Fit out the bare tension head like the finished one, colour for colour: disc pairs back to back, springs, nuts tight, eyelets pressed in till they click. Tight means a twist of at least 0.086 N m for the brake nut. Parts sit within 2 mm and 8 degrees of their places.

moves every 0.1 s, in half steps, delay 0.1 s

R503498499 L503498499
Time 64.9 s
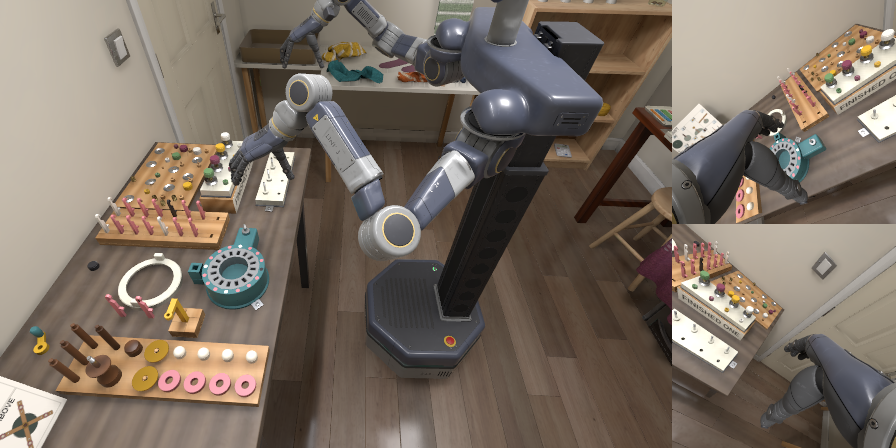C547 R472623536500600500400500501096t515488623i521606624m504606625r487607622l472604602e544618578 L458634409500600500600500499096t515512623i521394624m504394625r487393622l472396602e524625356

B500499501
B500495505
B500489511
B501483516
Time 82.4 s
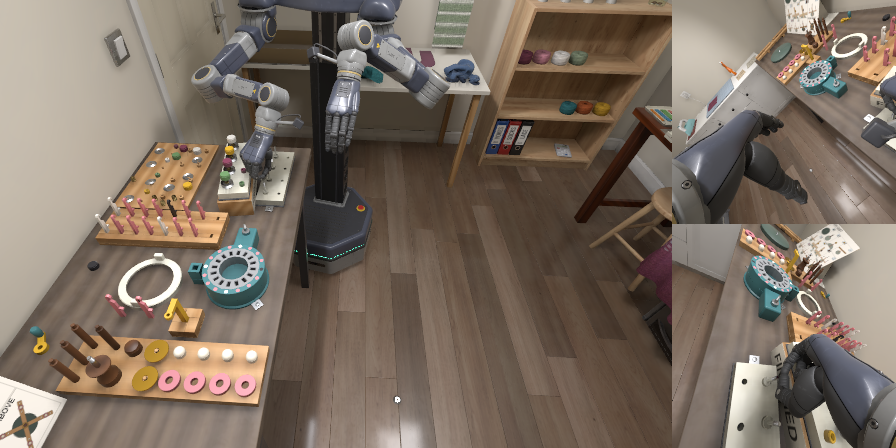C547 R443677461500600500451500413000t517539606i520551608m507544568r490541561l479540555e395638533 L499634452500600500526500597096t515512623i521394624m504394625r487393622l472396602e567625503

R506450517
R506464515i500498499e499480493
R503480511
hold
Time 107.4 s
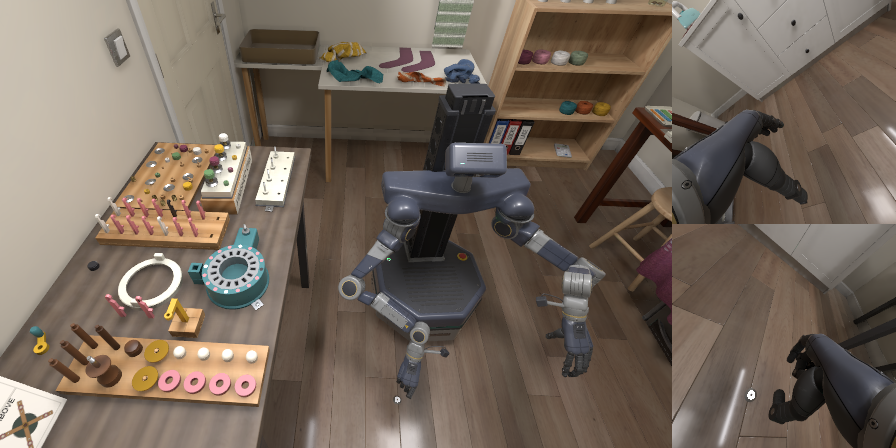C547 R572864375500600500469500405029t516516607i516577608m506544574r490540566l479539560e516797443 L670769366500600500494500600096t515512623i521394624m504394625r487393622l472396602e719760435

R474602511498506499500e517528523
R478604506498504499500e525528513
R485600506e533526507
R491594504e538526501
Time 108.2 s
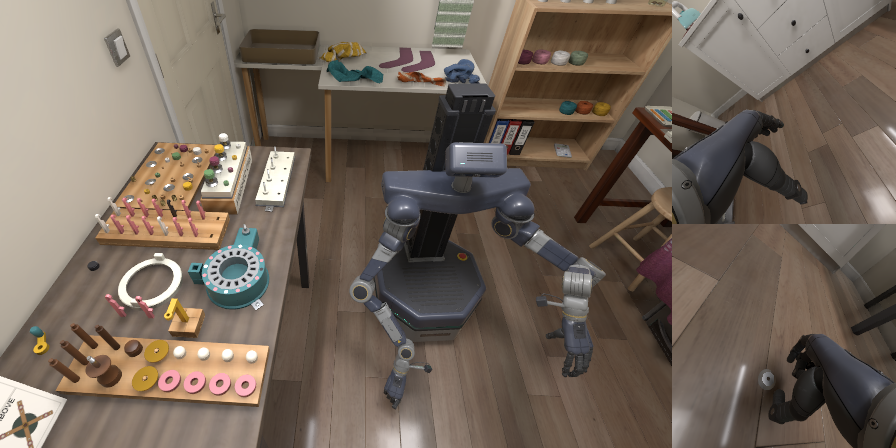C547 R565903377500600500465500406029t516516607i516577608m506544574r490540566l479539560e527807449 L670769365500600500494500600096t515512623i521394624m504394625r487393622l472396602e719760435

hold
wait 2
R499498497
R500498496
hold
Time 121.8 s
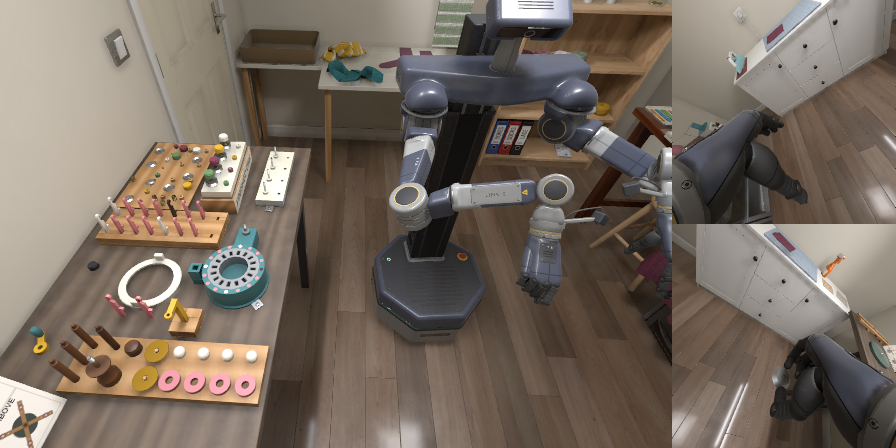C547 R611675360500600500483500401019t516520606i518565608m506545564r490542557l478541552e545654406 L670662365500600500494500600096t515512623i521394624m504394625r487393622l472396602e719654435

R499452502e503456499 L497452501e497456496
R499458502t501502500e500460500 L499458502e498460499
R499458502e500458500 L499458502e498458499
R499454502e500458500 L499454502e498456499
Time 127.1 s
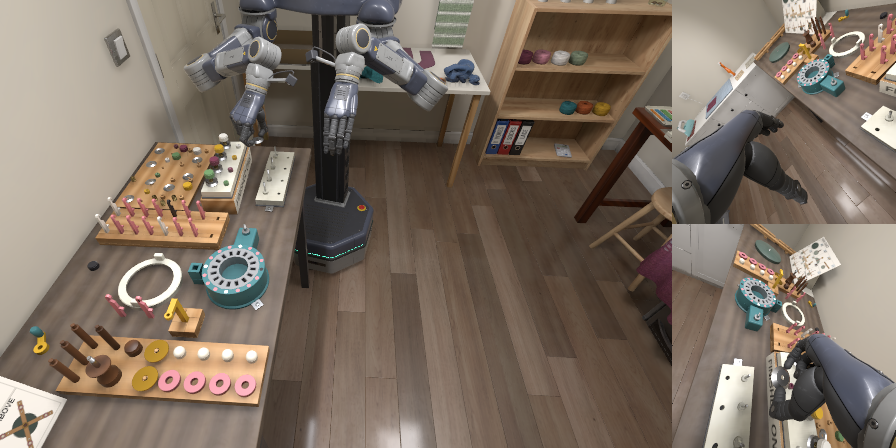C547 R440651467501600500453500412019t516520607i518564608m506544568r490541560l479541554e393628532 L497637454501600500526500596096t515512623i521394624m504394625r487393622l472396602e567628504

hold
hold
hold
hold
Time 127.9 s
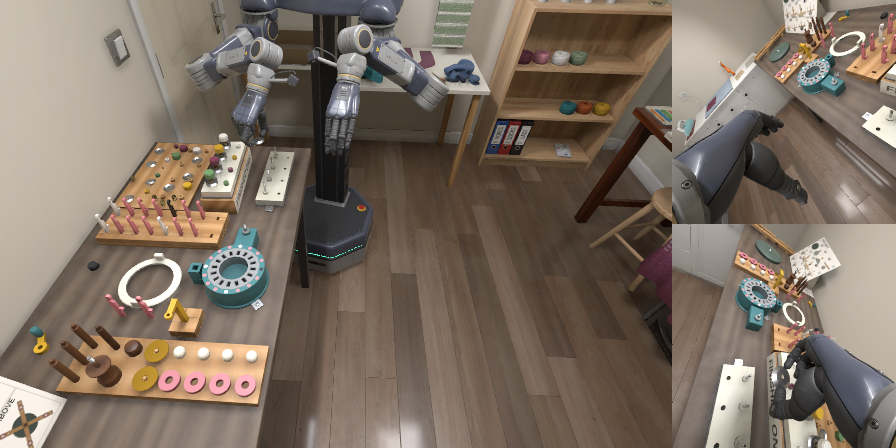C547 R441651467500600500453500412019t516520607i517564609m506544568r490541560l479541555e393628532 L499637453500600500526500596096t515512623i521394624m504394625r487393622l472396602e567628504

R498498499
R498502495
R501520489
R503542486
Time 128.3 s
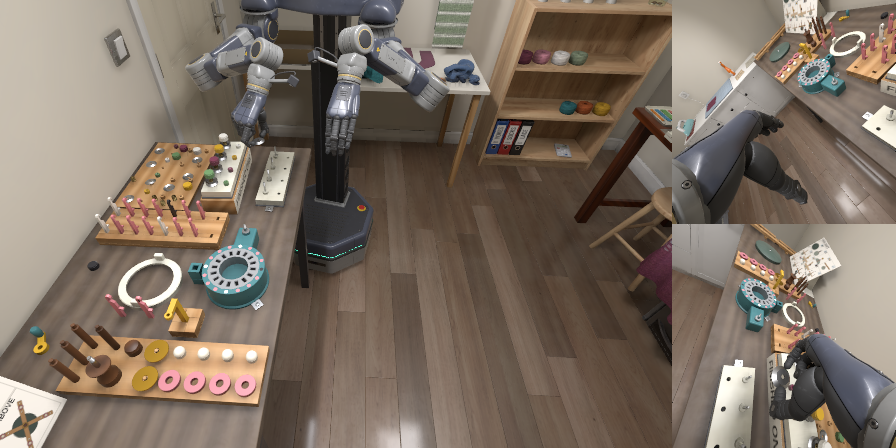C547 R442651466500600500453500412019t516520607i517564609m506544568r490541560l479541555e394628532 L499637453500600500526500596096t515512623i521394624m504394625r487393622l472396602e568628504

R504568480
R503586479498502499500e508538507
R500594484t501500500i501497498l500499500e506540510
R500590491500502500500e508542511
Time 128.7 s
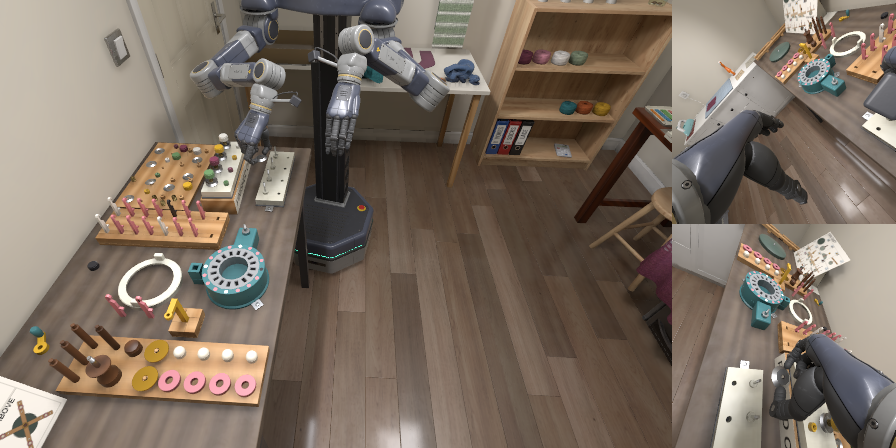C547 R443665461500600500452500412019t516520607i517564609m506544568r490541560l479541555e395635533 L499637453500600500526500596096t515512623i521394624m504394625r487393622l472396602e568628504

R499574497t501501499i501496498e506536510
R500552500t500502499r499500499e501526510
R499528502m500500499l500501499e502514505
R498510504
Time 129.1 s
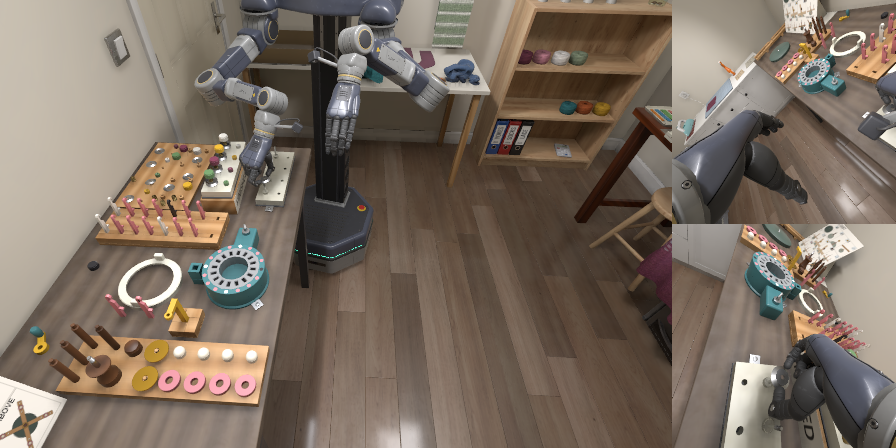C547 R443682460500600500452500412019t518520607i518564608m506544568r490541560l479540555e397642535 L499637453500600500526500596096t515512623i521394624m504394625r487393622l472396602e568628504

hold
hold
R501498503
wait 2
R499498502
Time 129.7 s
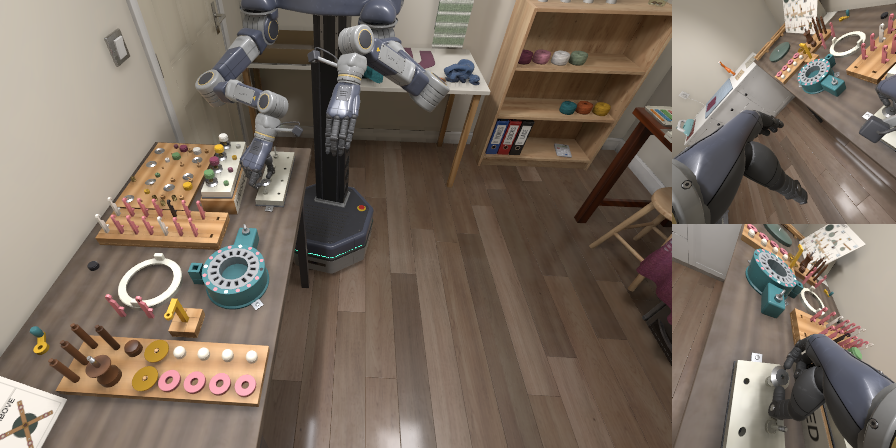C547 R443683460500600500452500413019t518520607i518564608m506544567r490541559l478541554e397643535 L499637453500600500526500596096t515512623i521394624m504394625r487393622l472396602e567628504

hold
R499496502
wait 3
R496500503
hold
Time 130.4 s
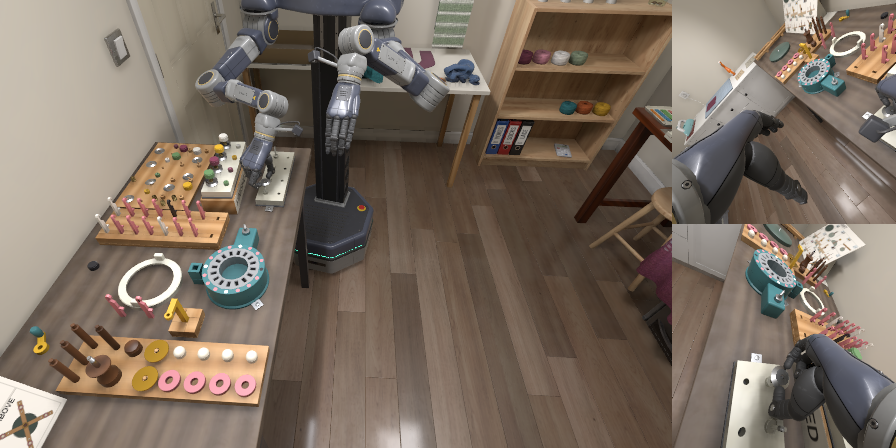C547 R443683460500600500452500413019t518520607i518564608m506544567r490541559l478541554e397643535 L499637453500600500526500596096t515512623i521394624m504394625r487393622l472396602e567628504

R496502503
R498506504
hold
R499502502
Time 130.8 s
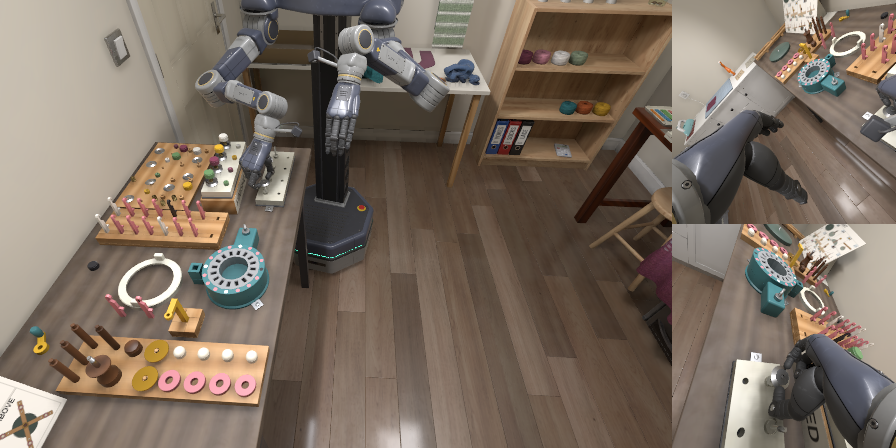C547 R442684460500600500452500413019t518520607i518564608m506544567r490541559l478541554e396643536 L499637453500600500526500596096t515512623i521394624m504394625r487393622l472396602e567628504

hold
hold
hold
R499510502
R499524502
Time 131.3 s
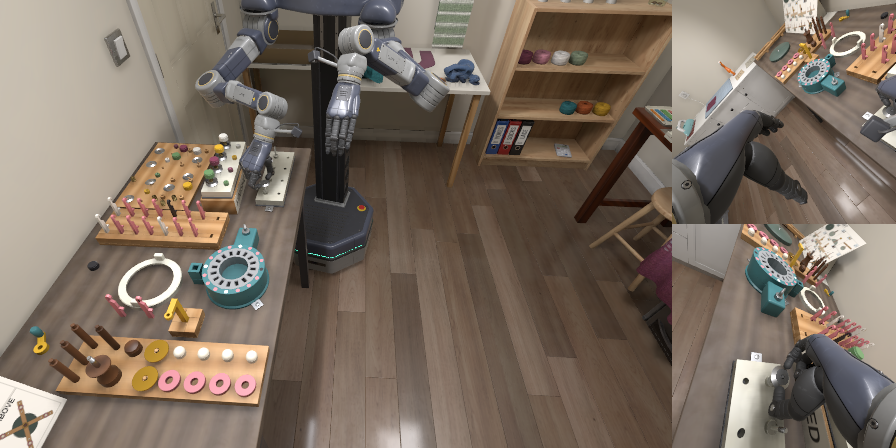C547 R442684460500600500452500413019t518520607i518564608m506544567r490541559l478541554e396643536 L499637453500600500526500596096t515512623i521394624m504394625r487393622l472396602e567628504

R499530502
R499528502
R501520503
R500512504
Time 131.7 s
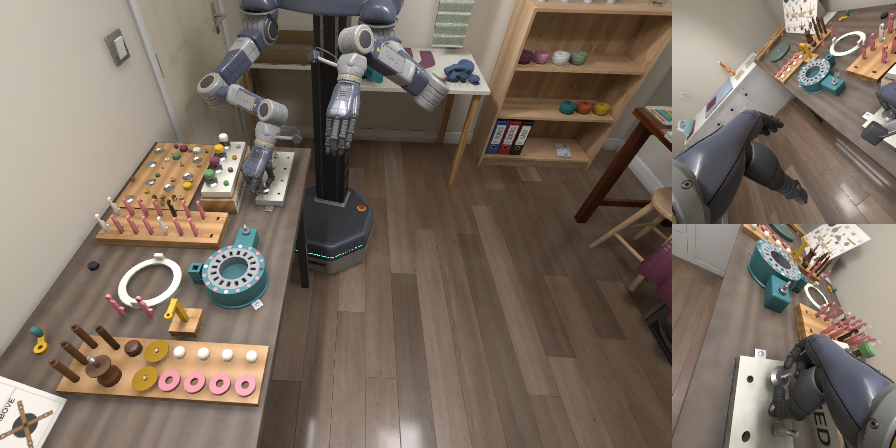C547 R442690459500600500452500413019t518520607i518564608m506544567r490541559l478541554e397646537 L499637453500600500526500596096t515512623i521394624m504394625r487393622l472396602e567628504

hold
hold
hold
Rt499501499i500498499
Rt501500500i500499500
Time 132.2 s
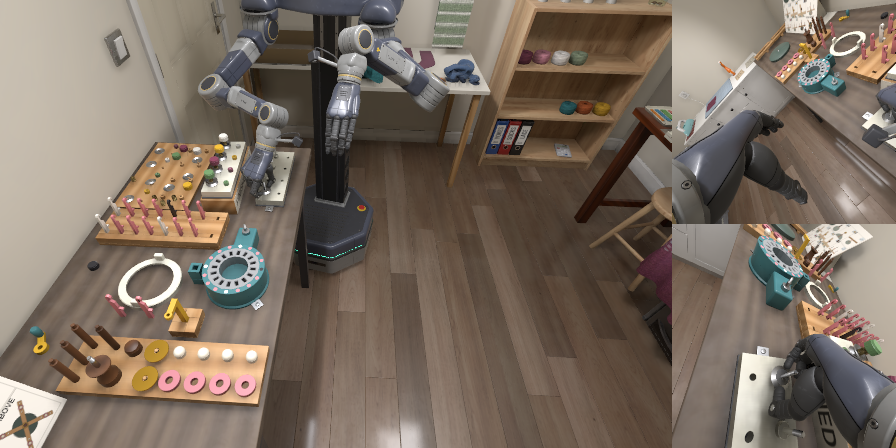C547 R442692460500600500452500413019t517520607i518564608m506544567r490541559l478541554e397647537 L499637453500600500526500596096t515512623i521394624m504394625r487393622l472396602e567628504

R499498502t500498500i500502500
Rt498497500i500503500
Rt499496501i500505500
Rt499493504i499512499m500500503r500500502l500499502
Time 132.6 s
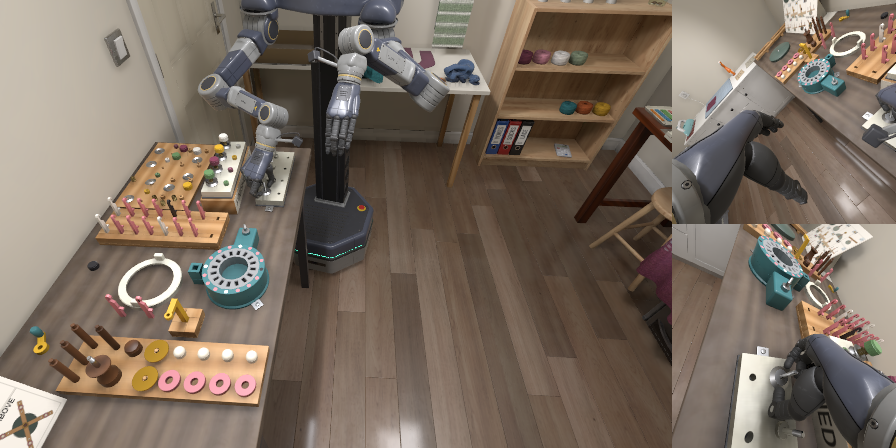C547 R442692460500600500452500413021t517518607i518566608m506544567r490541559l478541554e397647537 L499637453500600500526500596096t515512623i521394624m504394625r487393622l472396602e567628504

Rt500497501m500500505r500498503l501498503
Rt500501498i499507499m500500506r501498504
Ri499502500l501499503
Rm500500502r500500502
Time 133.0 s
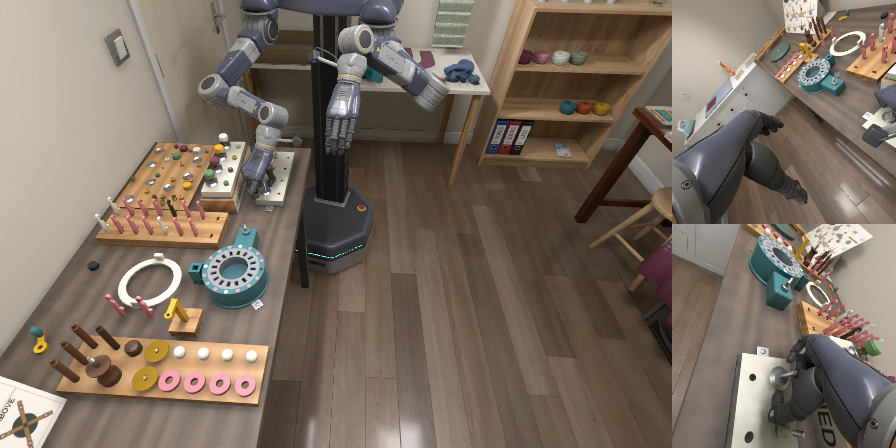C547 R442692460500600500452500413031t516514608i517577607m506543571r490540563l479539557e397647537 L499637453500600500526500596096t515512623i521394624m504394625r487393622l472396602e567628504

R499492502m500500501r500500502
R499478502m500500501l500500501e498486495
R501456503r500501501e496476491
R498432504e496468486
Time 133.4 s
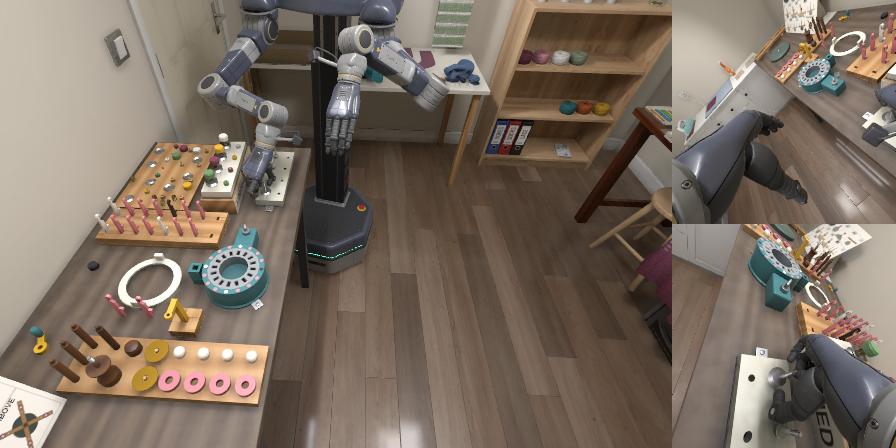C547 R442690460500600500452500412029t516516607i516578608m506543574r490539565l479539559e397646537 L499637453500600500526500596096t515512623i521394624m504394625r487393622l472396602e567628504

R496412503500502500500e498462483
R492398502500506500500e499452481
R474404506500510500500e491454488
R443422508500512500500e473464503
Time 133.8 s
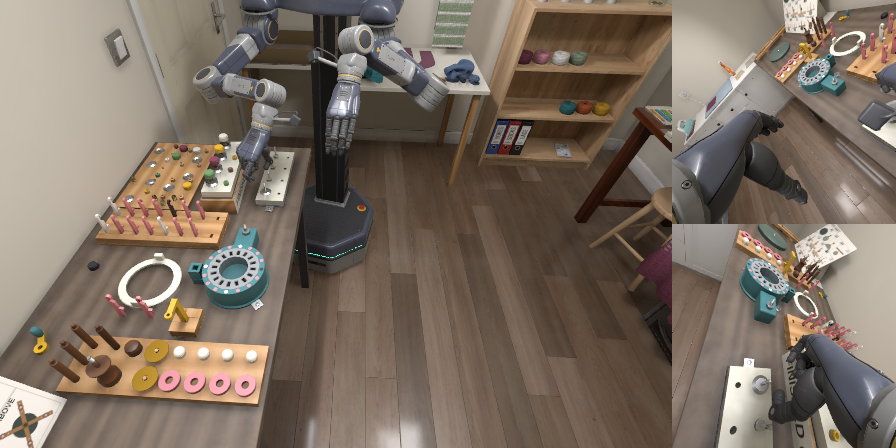C547 R441672460500600500450500414029t516516607i516578608m506543574r490540566l479539559e396638533 L499637453500600500526500596096t515512623i521394624m504394625r487393622l472396602e568628504

R416448511500512500500e457478520
R399476513500512500500
R392498514500512500500
R390506513500512500500
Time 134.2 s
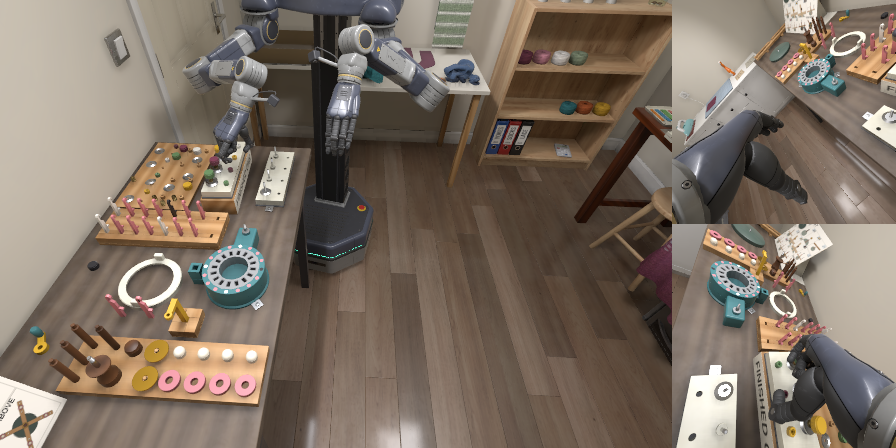C547 R425660461500600500442500419029t516516607i516578608m506543574r490540566l479539559e387633537 L499637453500600500526500596096t515512623i521394624m504394625r487393622l472396602e568628504

R392504514500512500500e455508544
R392504514500512500500e457502545
R392504514500512500500e462502543
R392504514500512500500e470504538
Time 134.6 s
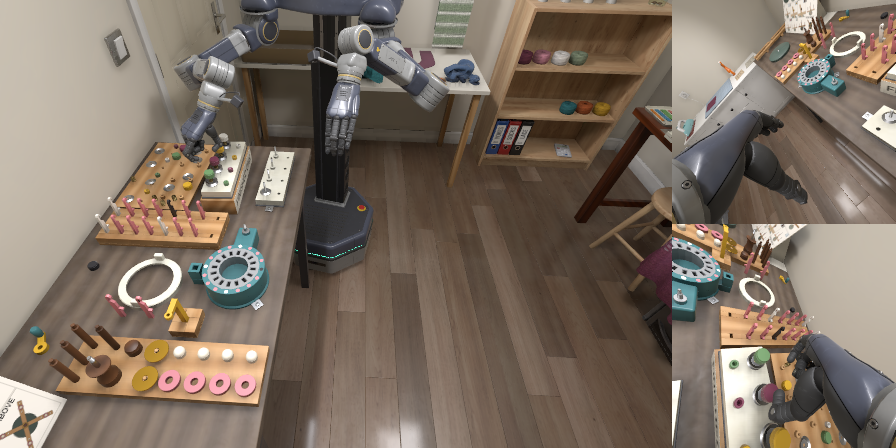C547 R401661464500600500435500424029t516516607i516578608m506543574r490540566l479539559e377635547 L499637453500600500526500596096t515512623i521394624m504394625r487393622l472396602e568628504

R394506515499512502500e473504537
R395510513499514502500e476502535
R402526512500512500500e483510532
R416554511500512500500e492524527
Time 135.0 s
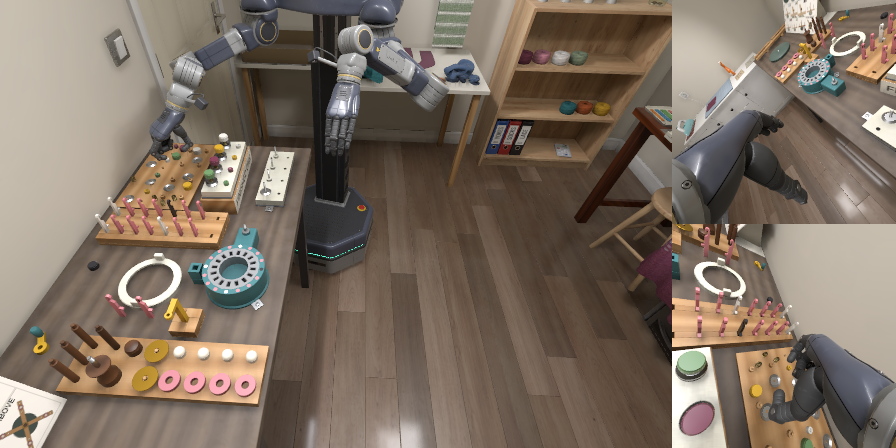C547 R377663466500600500428500431029t516516607i516578608m506543574r490540566l479539559e370635556 L499637453500600500526500596096t515512623i521394624m504394625r487393622l472396602e568628504

R443578508499512502500e500532521
R475592504499512502500
R492588502500510500500
R502568501500508500500
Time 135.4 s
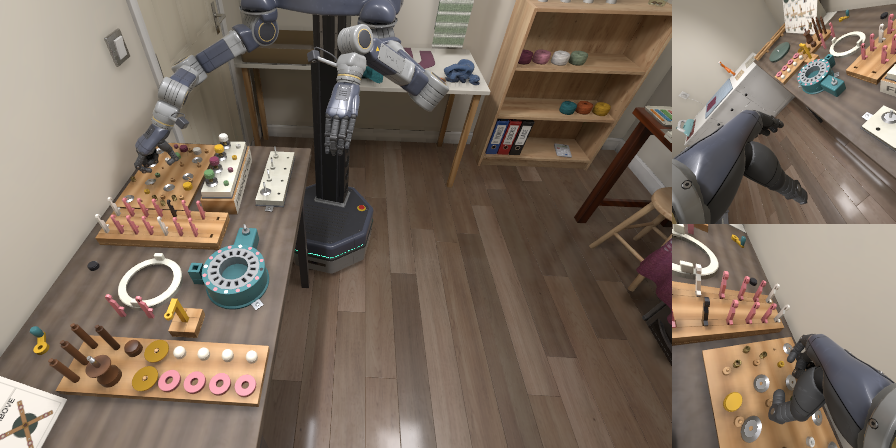C547 R363679468500600500422500438029t516516607i516578608m506543574r490540566l479539559e370642561 L499637453500600500526500596096t515512623i521394624m504394625r487393622l472396602e568628504

R504542502
R501518503
R501504503
hold
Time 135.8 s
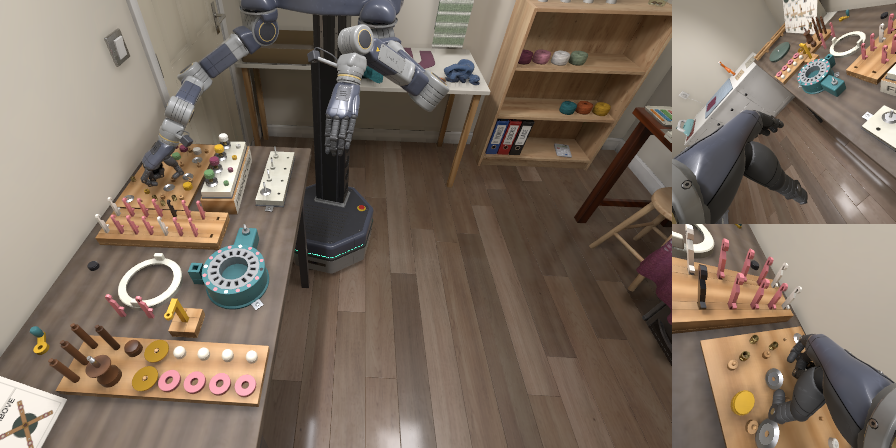C547 R363690467500600500420500440029t516516607i516578608m506543574r490540566l479539559e372647562 L499637453500600500526500596096t515512623i521394624m504394625r487393622l472396602e568628504

hold
hold
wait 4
R504516502
R504532502
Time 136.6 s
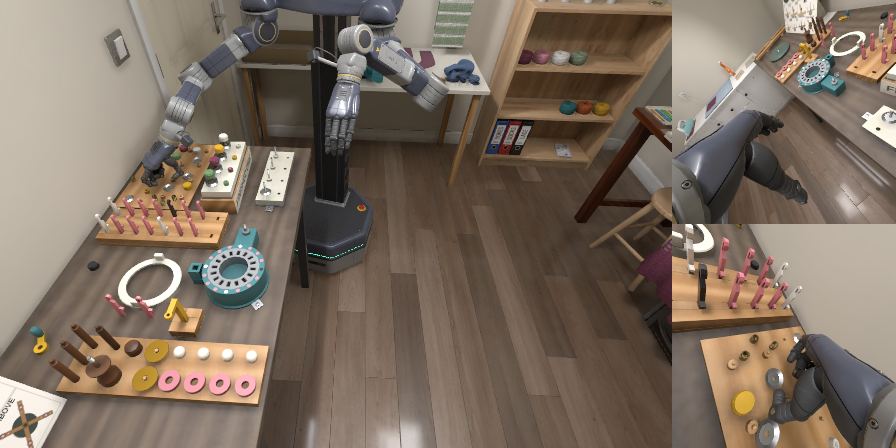C547 R363690468500600500420500440029t516516607i516578608m506543574r490540566l479539559e372647562 L499637453500600500526500596096t515512623i521394624m504394625r487393622l472396602e568628504

R504532502
R502522501e503504499
R501512503e501498498
hold
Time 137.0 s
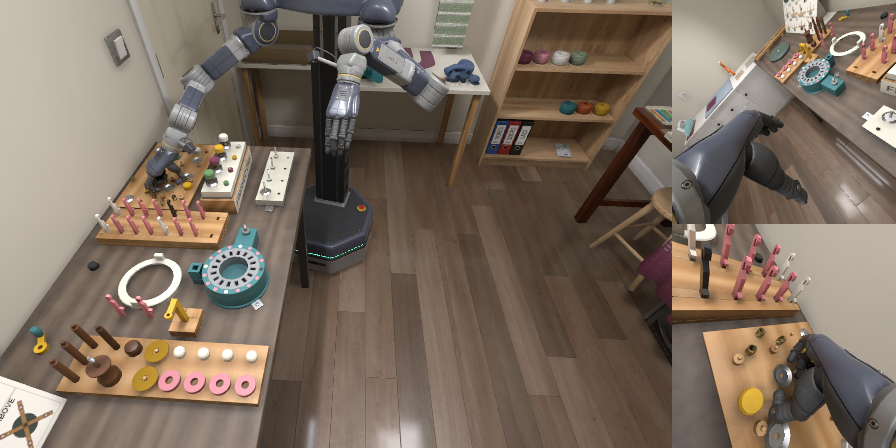C547 R364696468500600500420500440029t516516607i516578608m506543574r490540566l479539559e373650562 L499637453500600500526500596096t515512623i521394624m504394625r487393622l472396602e567628504

hold
hold
Rt500504499i500496500
Rt500505499i500495500
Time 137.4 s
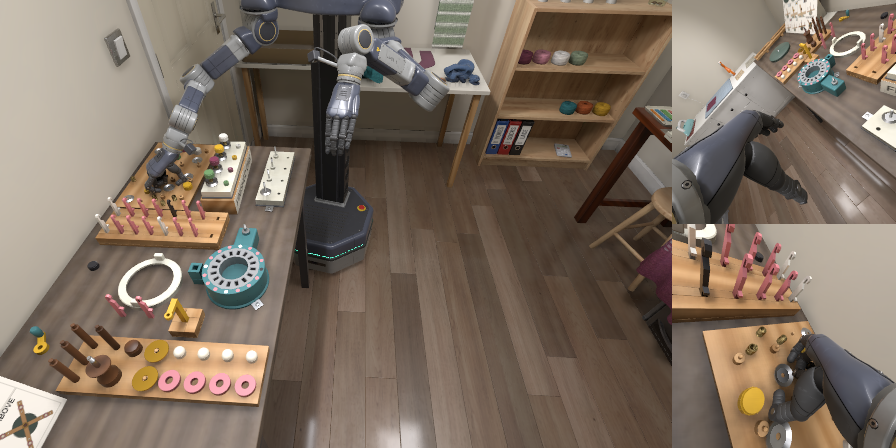C547 R364697468500600500420500440029t516517607i516578607m506543574r490540566l479539559e373650562 L499637453500600500526500596096t515512623i521394624m504394625r487393622l472396602e568628504

Rt500505500
Ri500495500
Ri501495500
Rt501501500i501495500
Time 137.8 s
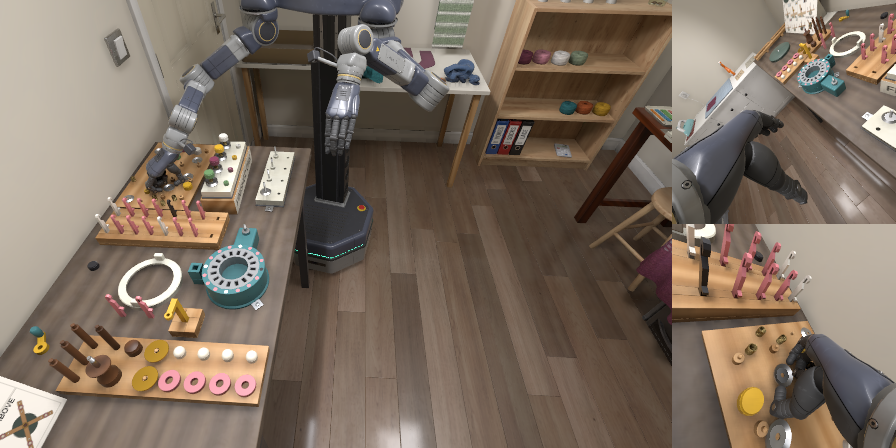C547 R364697468500600500420500440021t516522606i517572607m506543574r490540566l479539559e373650562 L499637453500600500526500596096t515512623i521394624m504394625r487393622l472396602e568628504

Rt501501500i501495501
Rt500499500i500500501
Rt500502499i500499499m500500499r500500499l500501499
Rt500504499i500498499m500500497r500500497l501501498
R502498501i500497499l501500497
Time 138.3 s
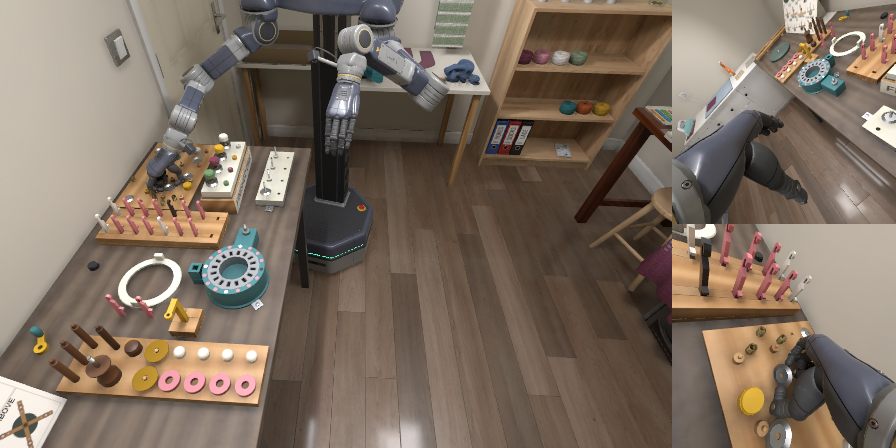C547 R364697468500600500420500440018t517523606i517569607m506543573r490540565l479539559e373650562 L499637453500600500526500596096t515512623i521394624m504394625r487393622l472396602e568628504

R500490500t500503499i500496499m500500497r500500497l501500497
R499480502t500503499m500500497r500500497
R501464503t500504499i500496499m500500497r500500497l500500498
R501448503i501496499m500500497r500500497l500500498
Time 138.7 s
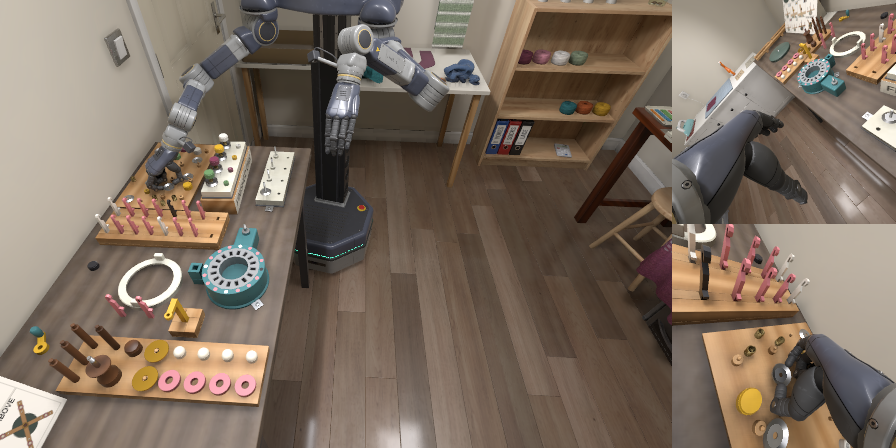C547 R364694468500600500420500440016t517524606i517568607m506543569r490540561l479539555e373649562 L499637453500600500526500596096t515512623i521394624m504394625r487393622l472396602e568628504

R499424502m500500497l500501498
R501408503499498502500m500500497r499501498e484456487
R506400501500494500500e484450487
R515400501500490500500t500502499m500501498r500501499l500501499e489452483
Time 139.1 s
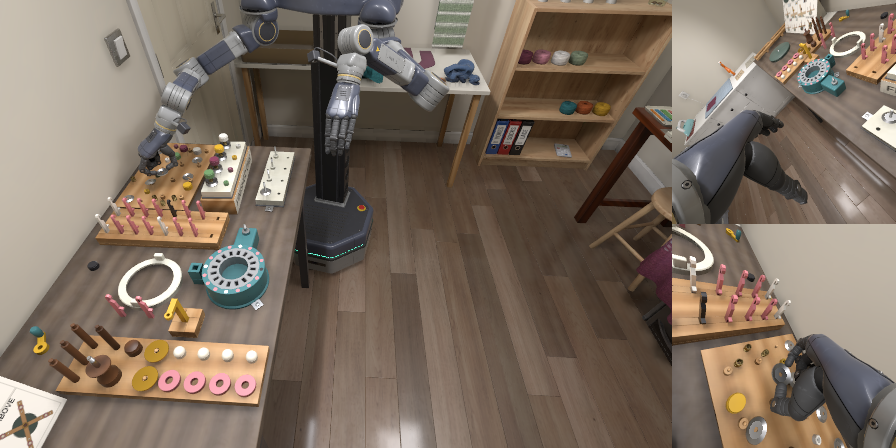C547 R364677468500600500420500439016t517525606i517568608m506544565r490541558l479540553e370643561 L499637453500600500526500596096t515512623i521394624m504394625r487393622l472396602e568628504

R542414498500488500500e498462478
R568434496500488500500e506470472
R589462492500488500500r499501499e516484467
R599486490500488500500e525498463
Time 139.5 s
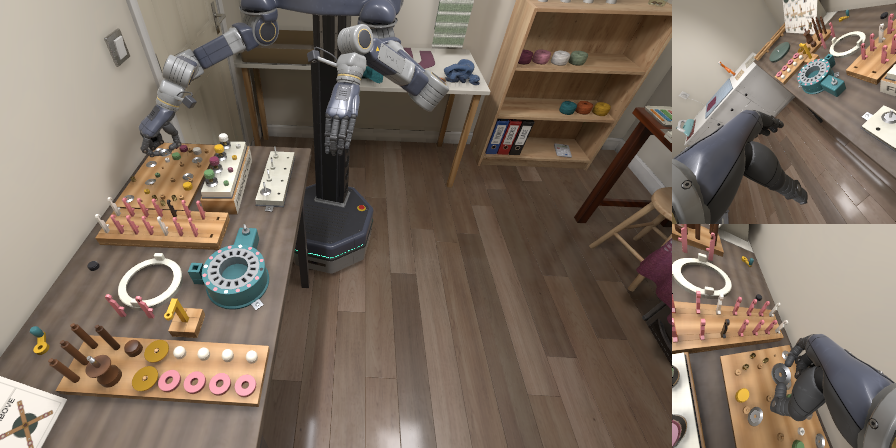C547 R375660467500600499426499433016t517525606i517568608m506545564r490541558l478541552e369634557 L499637453500600500526500596096t515512623i521394624m504394625r487393622l472396602e567628504

R603498491500488500500e527500463
R602502492500488500500e530500462
R601502494500490500500e534498459
R602502492501488498500
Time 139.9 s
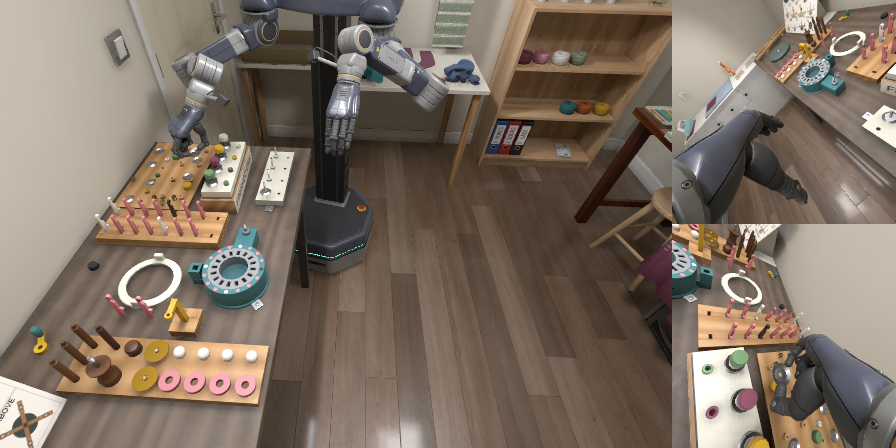C547 R397660464499600500432499426016t517525606i517568608m506545564r490542557l478541552e375634549 L499637453500600500526500596096t515512623i521394624m504394625r487393622l472396602e567628504

R602500492501488498500
R602500492500488500500
R602502492500488500500e547494460
R600506493500488500500e549492461
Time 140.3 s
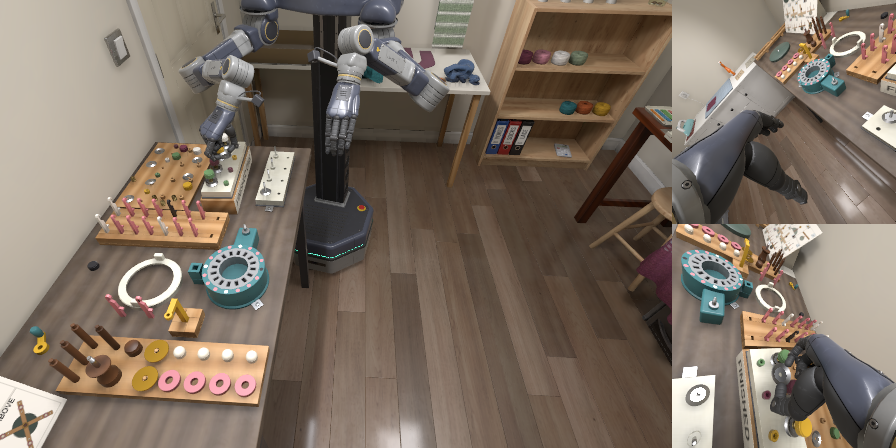C547 R420660462500600500439500421016t517525606i517568608m506545564r490542557l478541552e384634540 L499637453500600500526500596096t515512623i521394624m504394625r487393622l472396602e567628504

R595518493498488499500e551502466
R585538494499488497500e548516474
R559562496501490498500e533528491
R533578498500490500500e516536504
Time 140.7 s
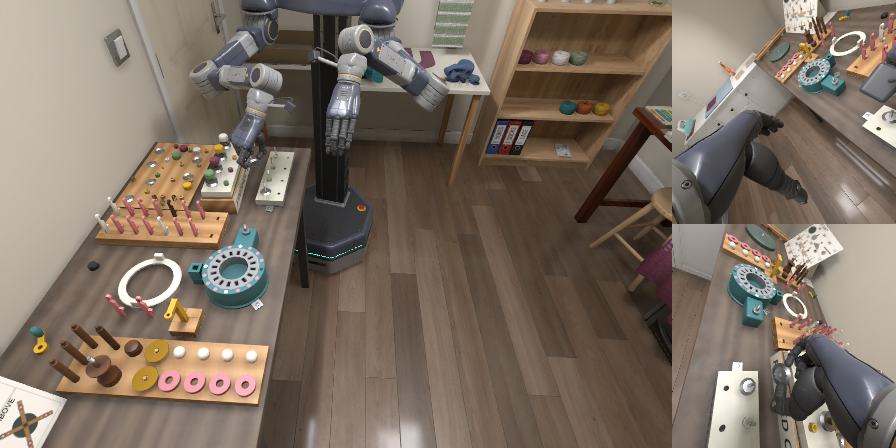C547 R440667460500600500447500415016t517525606i517568608m506545564r490542557l478541552e395634533 L499637453500600500526500596096t515512623i521394624m504394625r487393622l472396602e568628504

R515570501498492499500e503534511
R503552504498494499500
R498528504
hold
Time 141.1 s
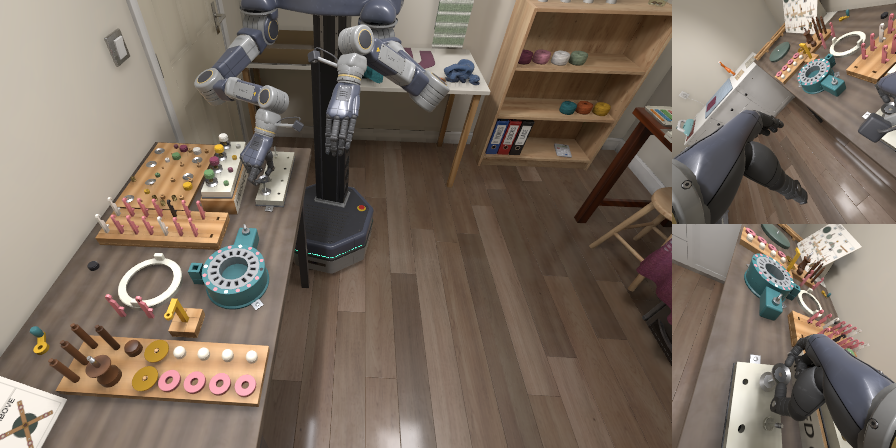C547 R443681460500600500451500413016t517525606i517568608m506545564r490542557l478541552e396641534 L499637453500600500526500596096t515512623i521394624m504394625r487393622l472396602e568628504

R499500502
hold
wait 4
R496498503
hold
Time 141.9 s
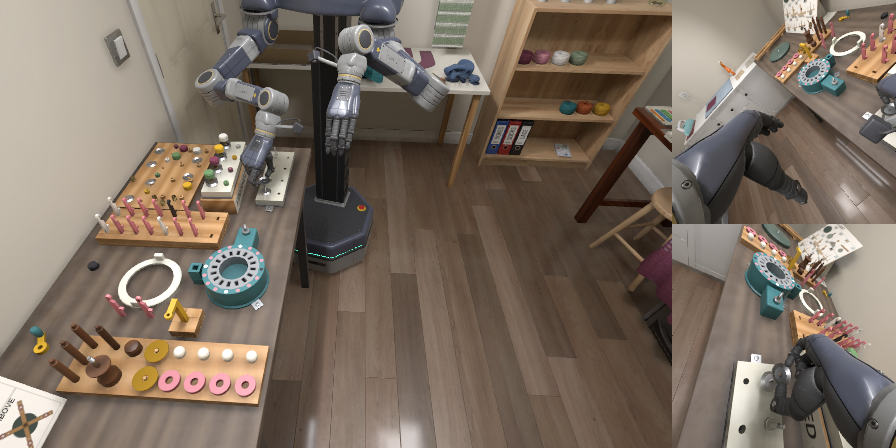C547 R443681460500600500451500413016t517525606i517568608m506545564r490542557l478541552e396642535 L499637453500600500526500596096t515512623i521394624m504394625r487393622l472396602e567628504

R498500504
hold
hold
R498498504
R497500505
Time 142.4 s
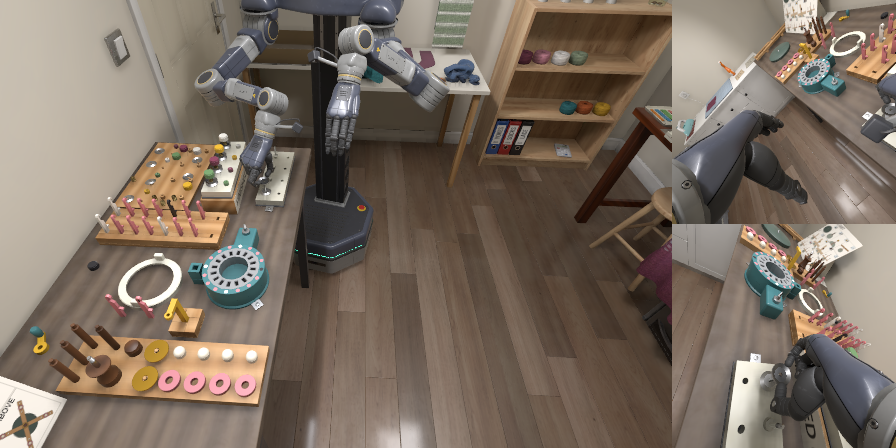C547 R443681460500600500451500413016t517525606i517568608m506545564r490542557l478541552e396642535 L499637453500600500526500596096t515512623i521394624m504394625r487393622l472396602e567628504

R497502505
R498504504
R500504504
Rt500502500i501495497
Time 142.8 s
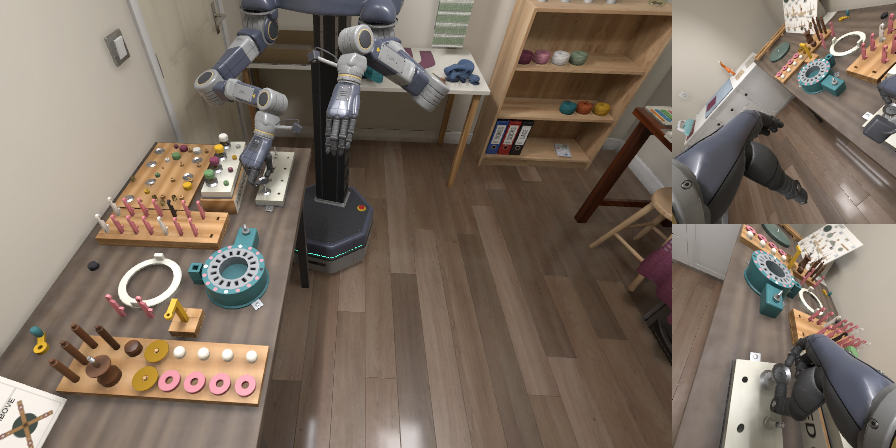C547 R442682461500600500451500413016t517525606i517568608m506545564r490542557l478541552e396643536 L499637453500600500526500596096t515512623i521394624m504394625r487393622l472396602e567628504

R499500502
R499500502
hold
hold
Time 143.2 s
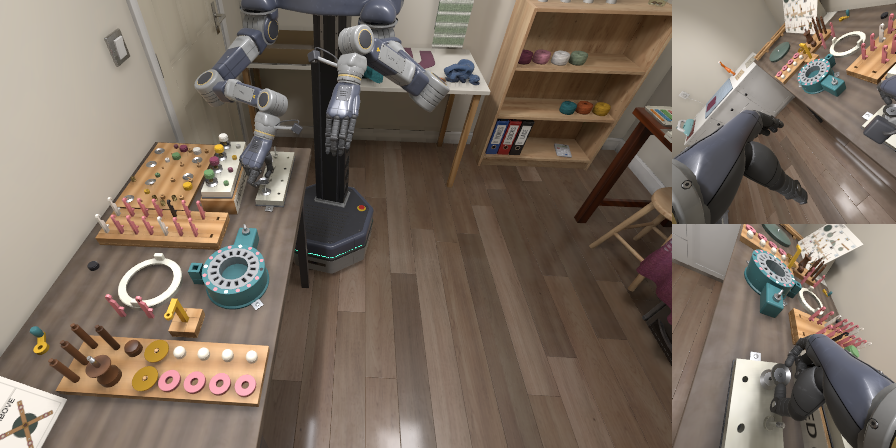C547 R442682461500600500451500413017t517524607i518567607m506545564r490542557l478541552e396643536 L499637453500600500526500596096t515512623i521394624m504394625r487393622l472396602e567628504

R501510503
R501522503
R501530503
R501530503
